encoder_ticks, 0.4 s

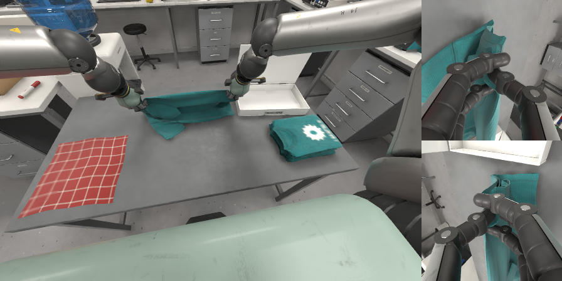R joints 123 39 -123 111 -58 -13 -22, 645 -205 919, 57 0 -82, -82 0 -57, 0, tips 0 -4 142, 23 -11 140, 0 11 148, -23 -2 143. L joints 123 39 -122 111 -59 -13 -21, 644 202 922, 58 0 -82, 82 0 58, 0, tips 0 4 144, 23 12 140, 0 -14 149, -23 0 144. Torso joints 602. Base. Head -10 55. Camera 126 -12 1317, 56 -10 -82, -17 -98 0
3445,2490,653,3305,1385,1897,1801,0,0,-4,142,23,-11,140,0,11,148,-23,-2,143,3448,2490,657,3311,1382,1899,1808,0,0,4,144,23,12,140,0,-14,149,-23,0,144,602,0,0,2048,1934,2674

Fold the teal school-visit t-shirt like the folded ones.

3424,2510,641,3367,1390,1842,1831,0,0,13,131,23,-12,139,0,-8,140,-23,-8,140,3428,2509,644,3372,1388,1844,1838,0,0,-18,130,23,12,140,0,7,140,-23,8,140,601,0,0,2048,1934,2674
